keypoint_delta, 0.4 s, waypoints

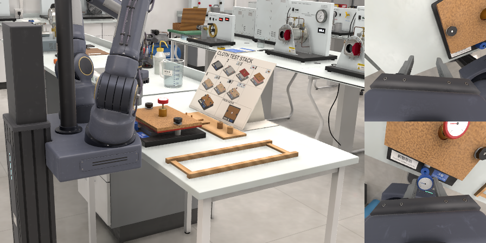R -173 458 1802, 0 100 0, 86 0 -51, 41. L -194 403 2059, 0 100 0, -1 0 -100, 58. Base. Camera 593, 1 28 96, 100 -2 0

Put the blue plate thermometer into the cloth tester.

R501504500506500495492500503 L500500500 B500500500
